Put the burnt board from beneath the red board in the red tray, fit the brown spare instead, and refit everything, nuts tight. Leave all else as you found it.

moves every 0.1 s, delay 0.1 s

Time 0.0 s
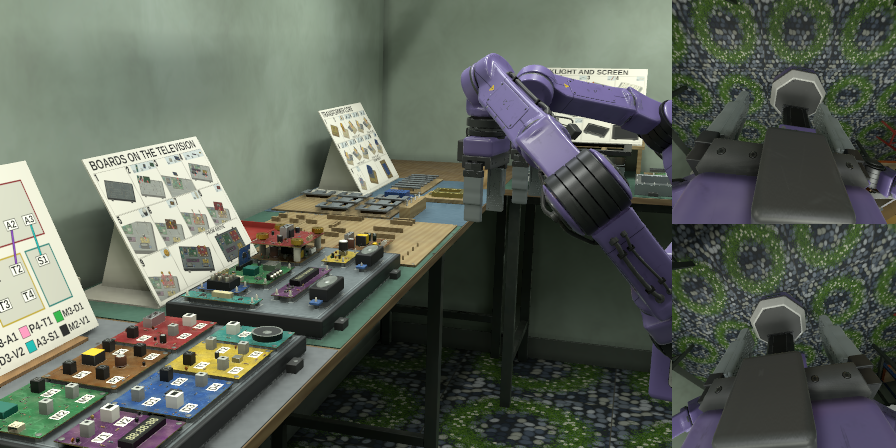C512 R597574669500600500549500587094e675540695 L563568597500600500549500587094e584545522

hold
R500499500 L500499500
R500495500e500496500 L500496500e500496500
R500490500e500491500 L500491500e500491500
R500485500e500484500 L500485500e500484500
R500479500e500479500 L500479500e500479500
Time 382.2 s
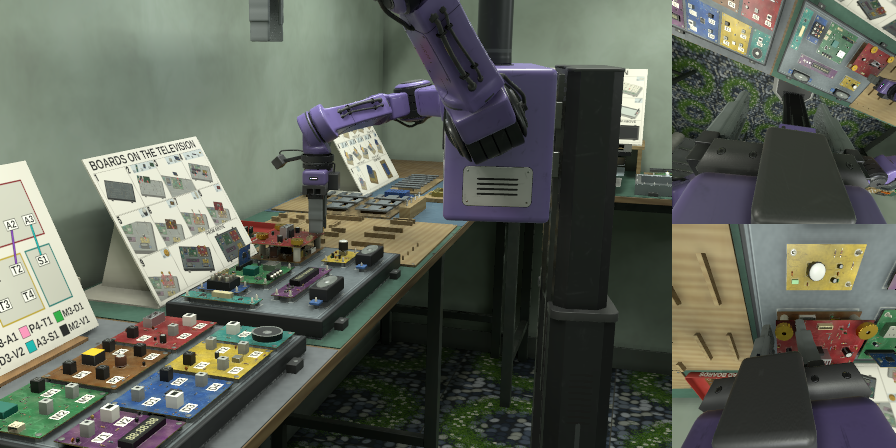C512 R491596689500600500497500400033e546531751 L475497583500600500512500599094e523475523

R500500500500419500500e502505501
R500500500500426500500
R501500500500438500500
R500499500500458500500
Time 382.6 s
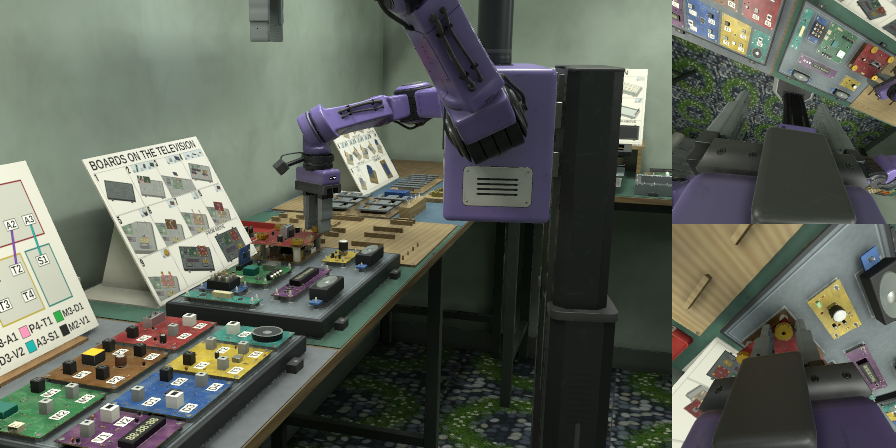C512 R491596689500600500573500431033e546532751 L475498583500600500512500599094e523475523

R500499500500477500467
hold
R500500500
hold
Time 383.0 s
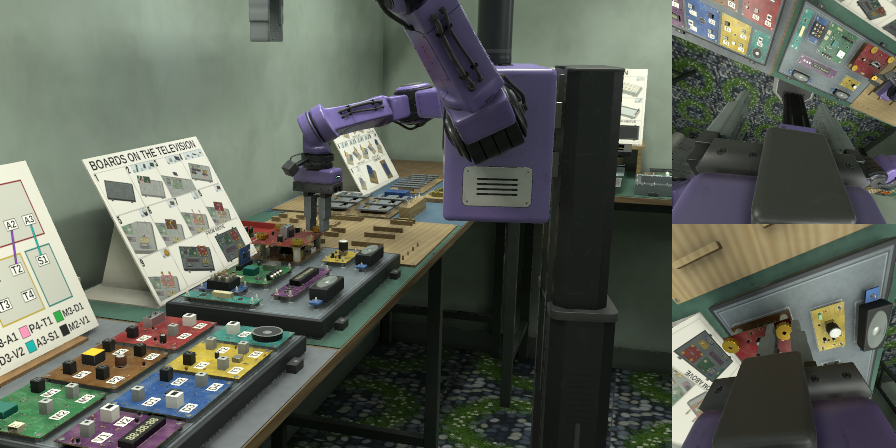C512 R491596689500600500589500454021e547532751 L475498583500600500512500599094e523475523

R501500499499503500500
R501500499499516500500
R501500499500533500500
R501500499500553500500e500501500
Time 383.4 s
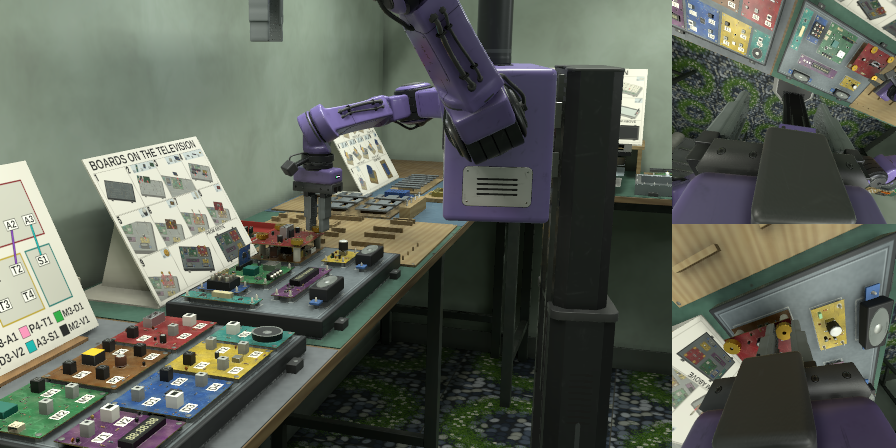C512 R491596689500600500585500448021e547532752 L475498583500600500512500599094e523475523

R501500499500568500500
R501500499500577500500
R501500499500582500500
R501500499500583500500
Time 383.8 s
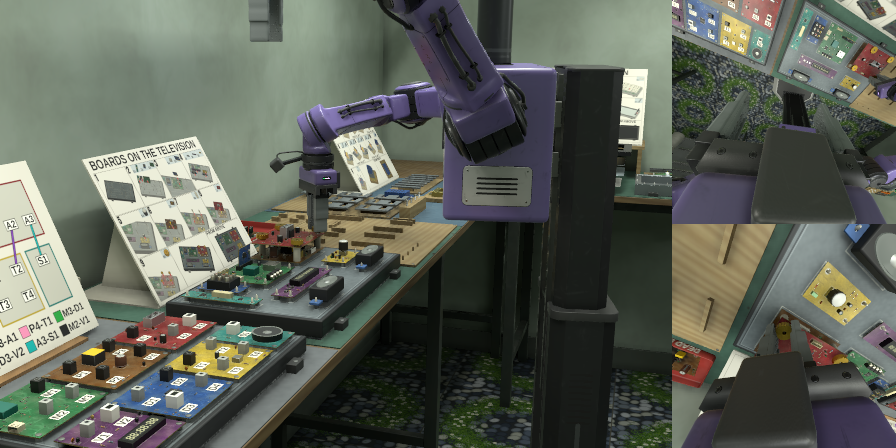C512 R491596689500600500532500405021e547532751 L474498584500600500512500599094e523475523

R501500499500584500500e499496500
R501500499500584500500
R501500499500584500500
R501500499500584500500e500498500
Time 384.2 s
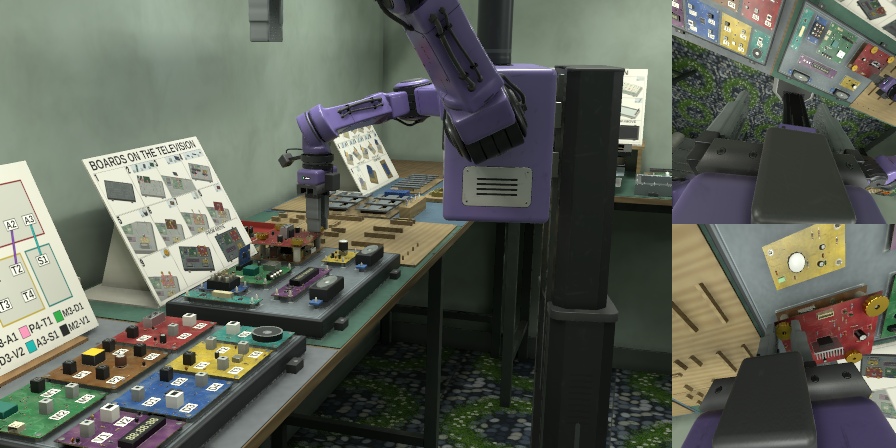C512 R491596689500600500446500416021e546530751 L474498583500600500512500599094e523475523

R501500499500583500500
R501500499500583500500
R501500499500583500500
R501500499500584500500e500497500
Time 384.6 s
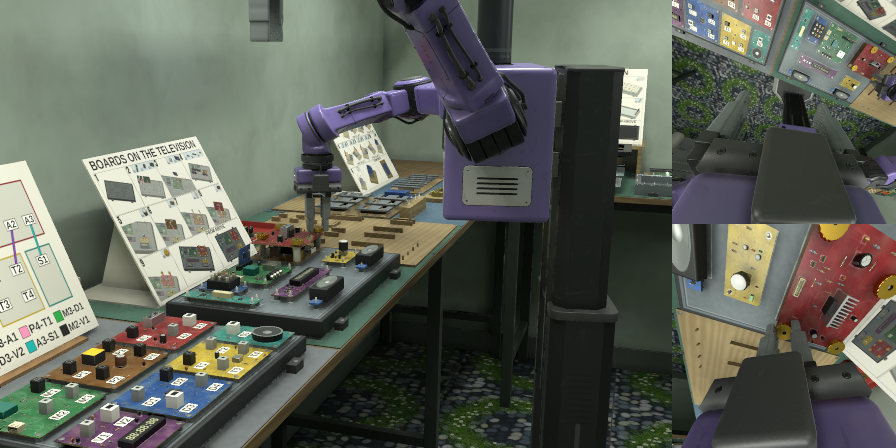C512 R491596689500600500401500490021e546529751 L475498584500600500512500599094e523475523

R501500499500584500500
R501500499500584500500
R501500499500583500500
R501500499500583500500e498495500
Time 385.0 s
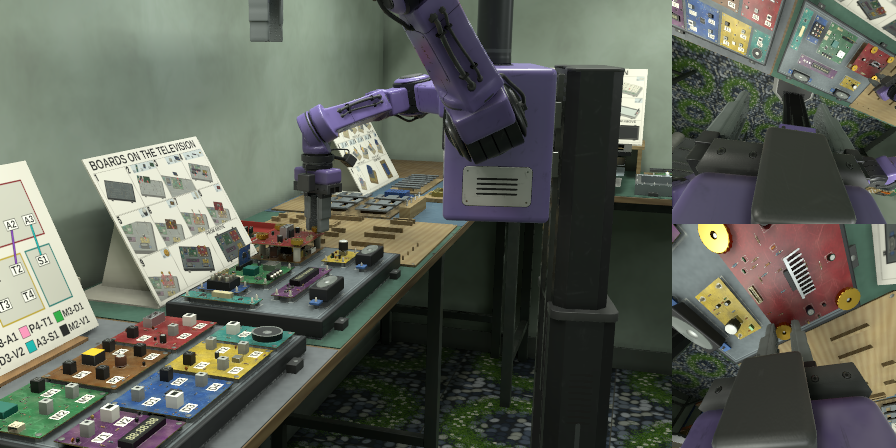C512 R491596689500600500431500572021e546528751 L474498584500600500512500599094e523475523

R501500499500583500500
R501500499500583500500
R501500499500583500500e498498499
R501500499500583500500
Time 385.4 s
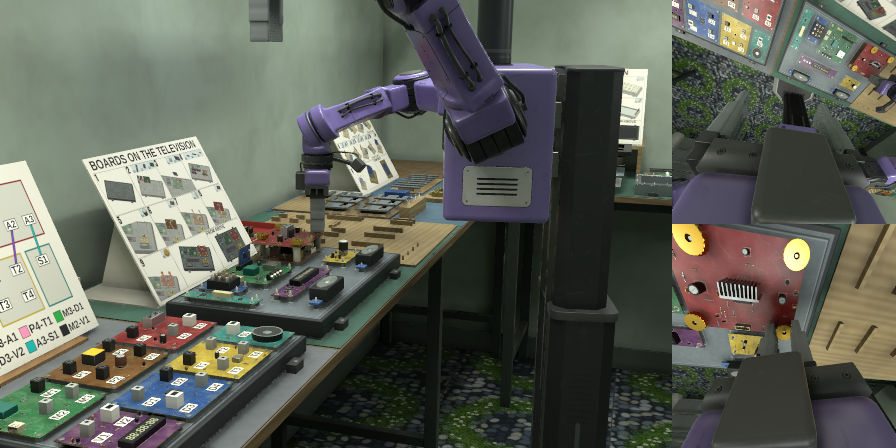C512 R491596689500600500513500599021e546526751 L474498584500600500512500599094e523475523

R501500499500581500500
R501500499500574500500
R501500499500562500500
R501500499500542500500
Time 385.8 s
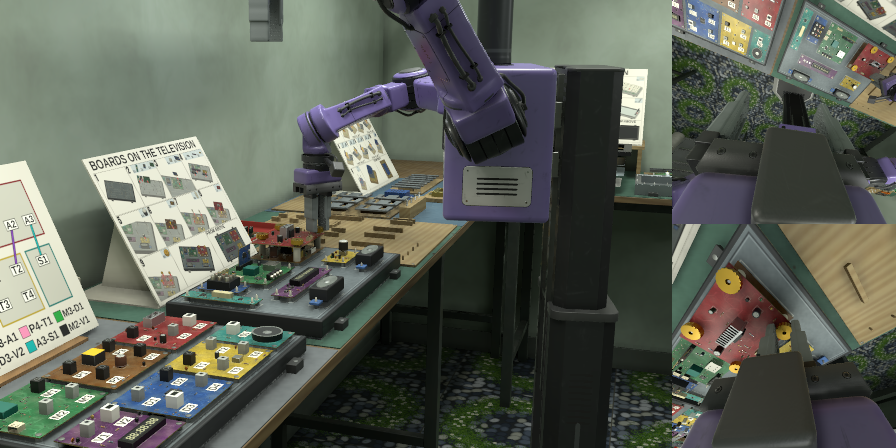C512 R491596689500600500583500556021e545524751 L475498584500600500512500599094e523475523

hold
hold
hold
hold
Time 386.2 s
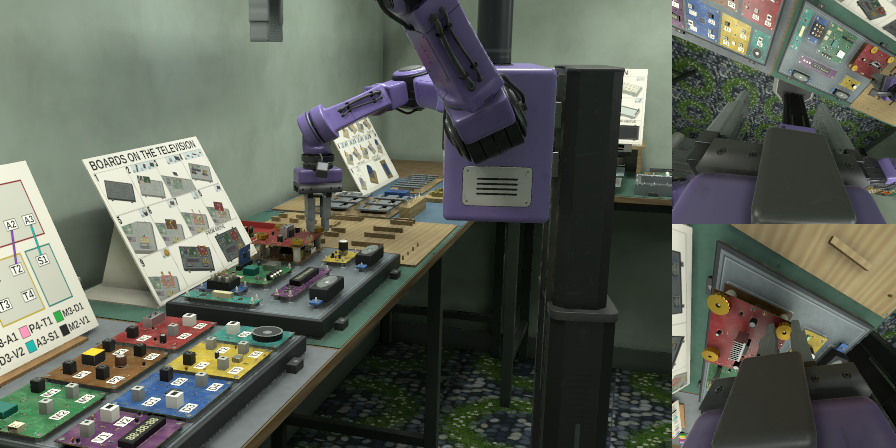C512 R491596689500600500595500531021e545523751 L474498584500600500512500599094e523475523

hold
R501500499500500500512
Re500504500
hold
hold
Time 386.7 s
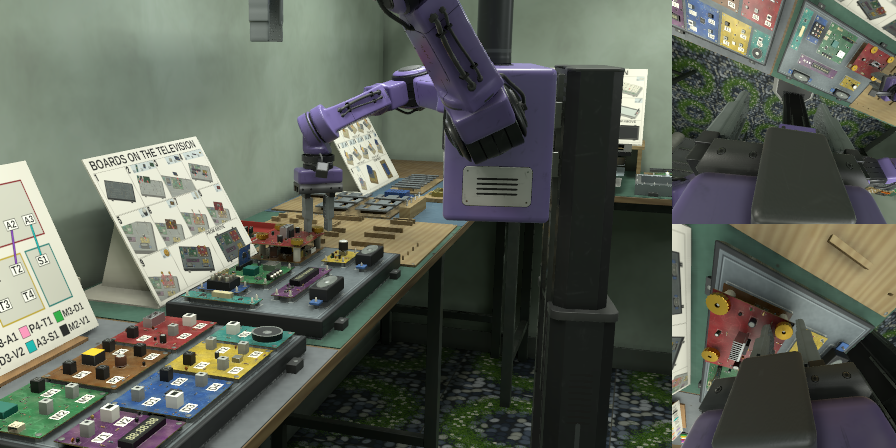C512 R491596689500600500595500530033e545523751 L475498583500600500512500599094e523475523

R500500501500491500500
R499500501500476500500
R500500501500457500500
R500500500500439500500e500504500
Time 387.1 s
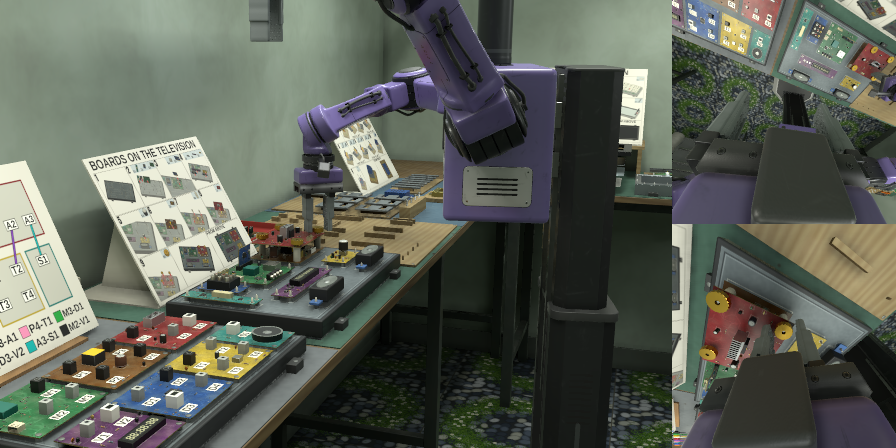C512 R491596689500600500593500537033e545524751 L475498583500600500512500599094e523475523

R500500500500427500500
R500500500500421500500
R500500500500418500500e500506501
R500500500500417500500
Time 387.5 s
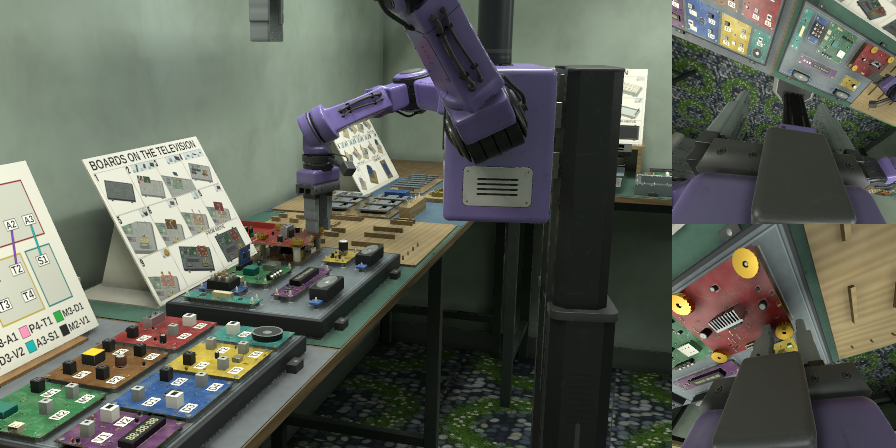C512 R491596689500600500546500589033e546525751 L475498583500600500512500599094e523475523

R500500500500417500500
R500500500500417500500e500506500
R500500500500417500500
R500500500500417500500
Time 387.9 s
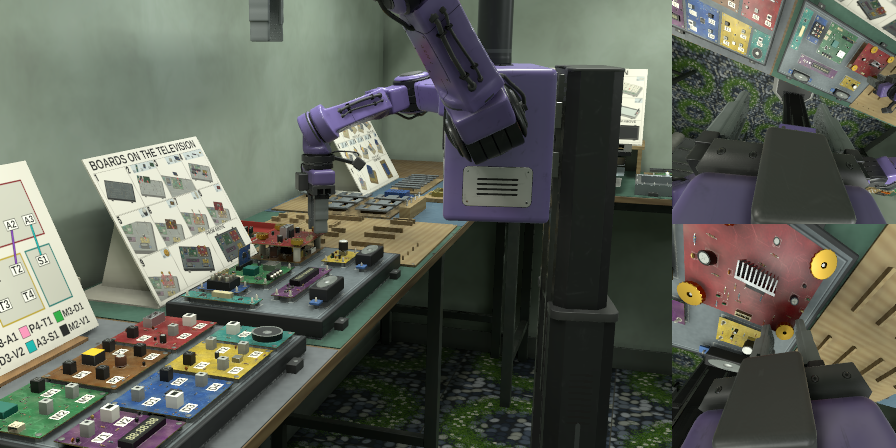C512 R491596689500600500460500592033e546526751 L475498583500600500512500599094e523475523

R500499500500417500500e501506500 Le500499501
R500500500500417500500
R500500500500417500500
R500500500500417501500
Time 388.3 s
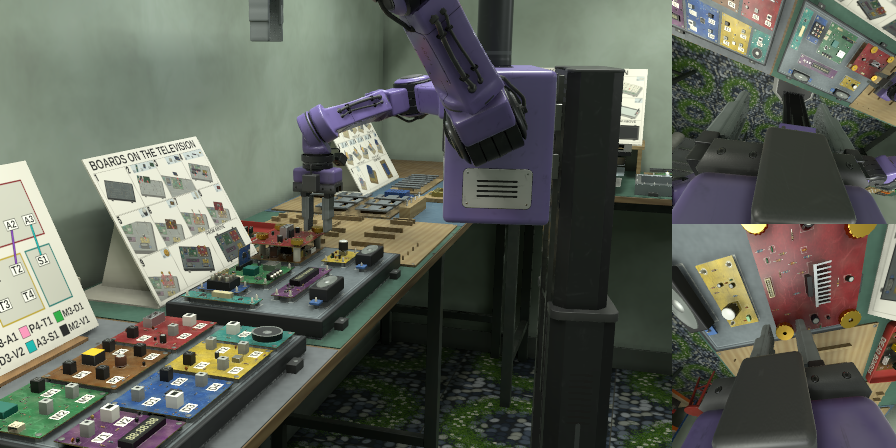C512 R491596689500600500403501526033e546528752 L475497583500600500512500599094e523475523

R500500500500417501500e501506499
R500500500500417501500
R500500500500417500500
R500500500500417500500
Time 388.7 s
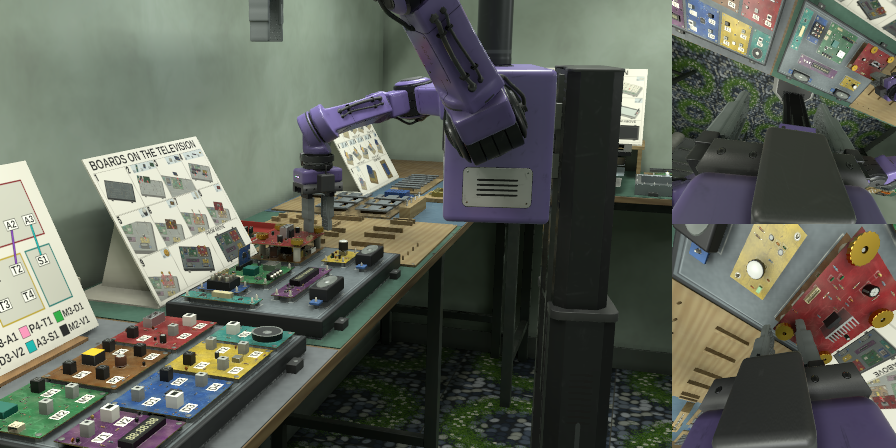C512 R491596689500600500420500440033e546530752 L475497583500600500512500599094e523475523

R500500500500417500500e501506500
R500500500500417500500
R501500500500418500500
R501500500500418500500
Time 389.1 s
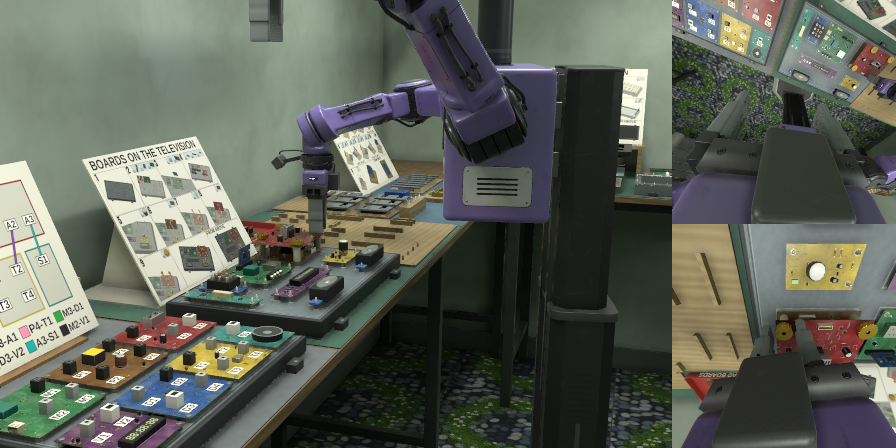C512 R491596689500600500497500400033e546531752 L475498583500600500512500599094e523475523

R501500500500422500500e501504500
R500500500500431500500
R500500500500448500500
R500500500500468500500
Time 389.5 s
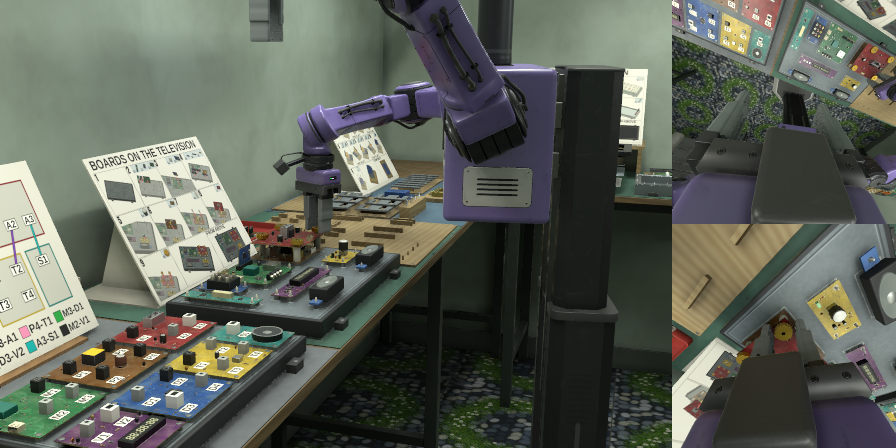C512 R491596689500600500573500432033e547532752 L475498583500600500512500599094e523475523

R500500500500485500467
hold
hold
hold
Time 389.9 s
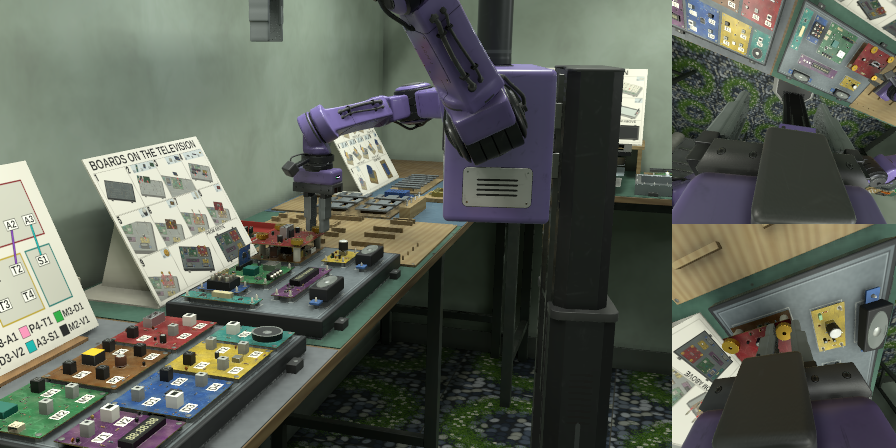C512 R491596689500600501589500454022e547532751 L475498583500600500512500599094e523475523

R501500499499509500500
R501500499499524500500
R501500499499543500500e501500500
R501500499500561500500
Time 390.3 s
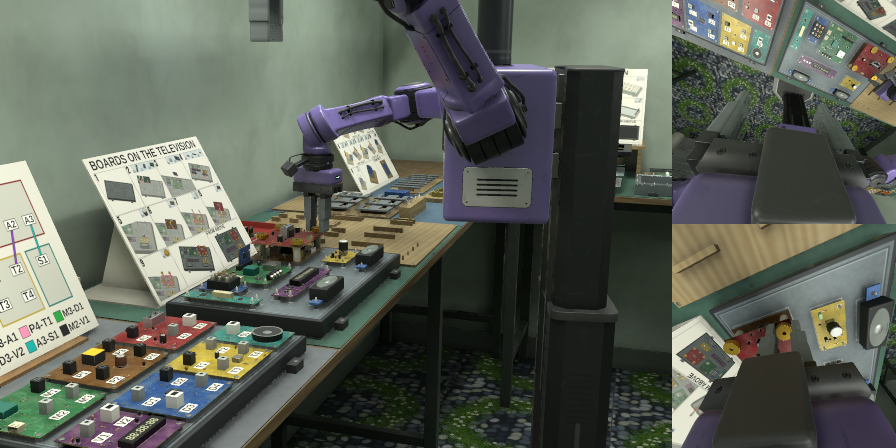C512 R491596689500600500585500448021e547532752 L475498583500600500512500599094e523475523

R501500499500573500500
R501500499500580500500e499497500
R501500499500583500500
R501500499500584500500
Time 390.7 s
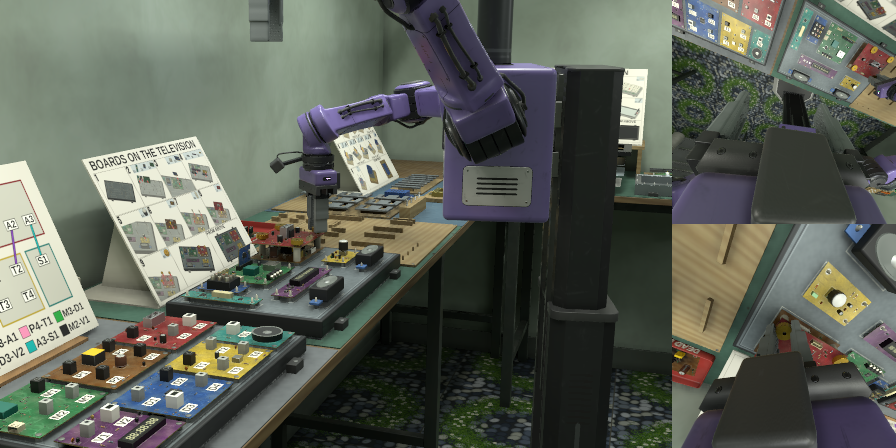C512 R491596689500600500532500405021e546531752 L474498584500600500512500599094e523475523

R501500499500584500500e499496500
R501500499500584500500
R501500499500584500500
R501500499500584500500e500497500
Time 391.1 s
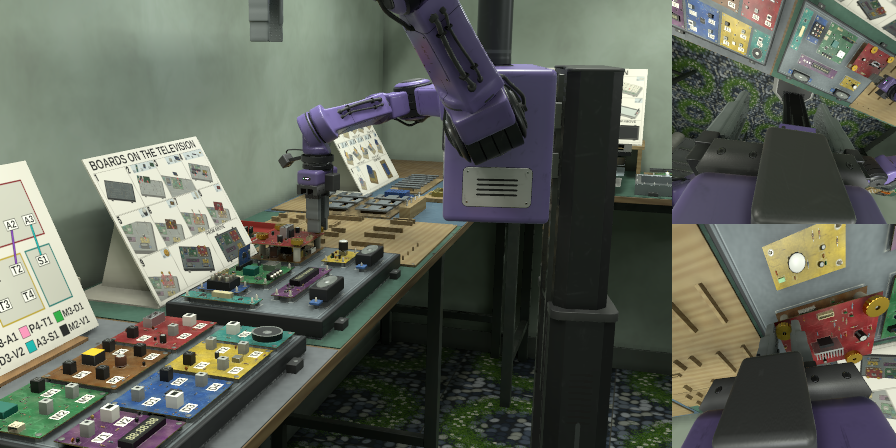C512 R491596689500600500446500416021e546530752 L474498584500600500512500599094e523475523

R501500499500584500500
R501500499500584500500
R501500499500584500500e499495500
R501500499500583500500
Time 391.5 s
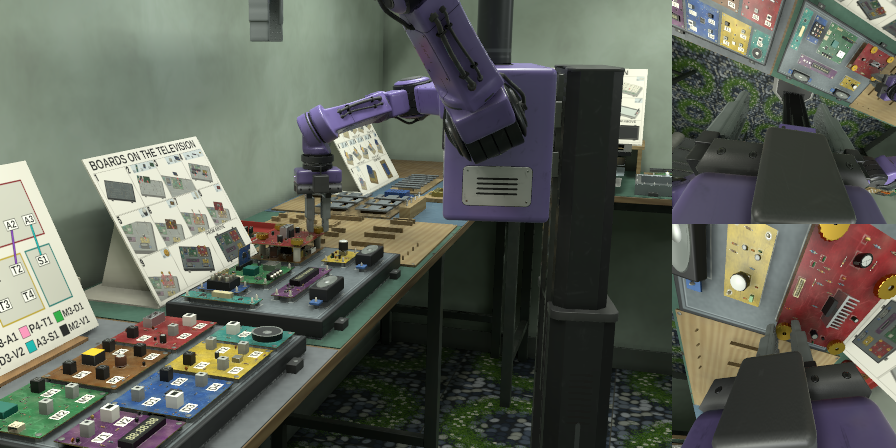C512 R491596689500600500400500490021e546529751 L475498584500600500512500599094e523474523

R501500499500583500500e500497500
R501500499500583500500
R501500499500584500500
R501500499500584500500e499496500
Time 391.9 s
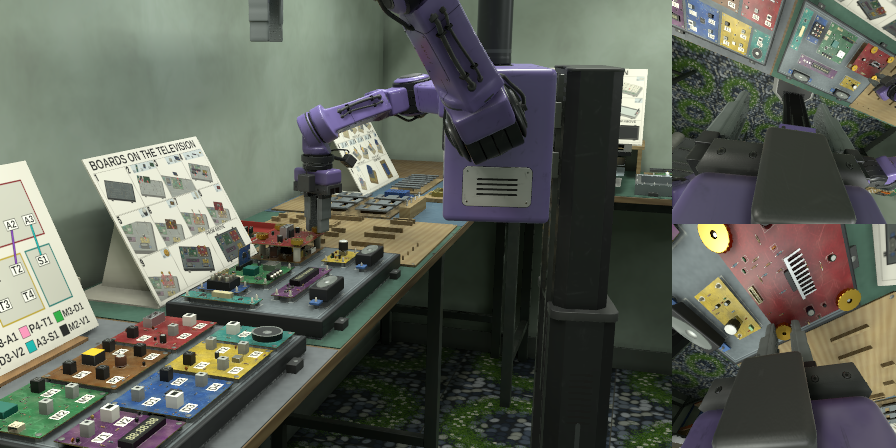C512 R491596689500600500430500571021e546527751 L474498584500600500512500599094e523475523

R501500499500584500500
R501500499500583500500
R501500499500583500500e499496500
R501500499500583500500
